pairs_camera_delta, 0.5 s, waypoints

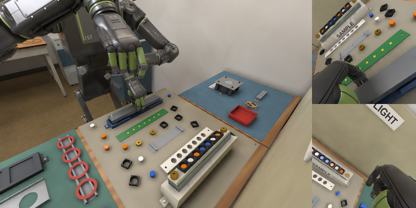R -67 -74 376, -1 79 61, 65 47 -60, 28, tips 17 17 107, 16 77 108, 6 43 74, -10 40 66, -22 39 60. L -103 11 771, -1 78 63, -64 -49 60, 36, tips 15 -22 124, 23 -73 125, 6 -73 125, -10 -43 56, -22 -42 51. Base. Camera 520, 1 -79 -61

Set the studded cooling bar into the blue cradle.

R: grip=+1 thumb thumb_x=+0 thumb_y=+0 thumb_z=+0 index index_x=+0 index_y=+0 index_z=+0 middle middle_x=+0 middle_y=+0 middle_z=+0 ring ring_x=+0 ring_y=+0 ring_z=-1 little little_x=+1 little_y=+0 little_z=+0 | L: position x=+0 y=+8 z=+5 rotation rx=+0.0 ry=+0.0 rz=+0.1 grip=-15 thumb thumb_x=+2 thumb_y=-30 thumb_z=-10 index index_x=-1 index_y=+15 index_z=-4 middle middle_x=+0 middle_y=+15 middle_z=-5 ring ring_x=+0 ring_y=+0 ring_z=+0 little little_x=+1 little_y=+1 little_z=+0 | base forward=+0 left=+0 turn_left=+0.0
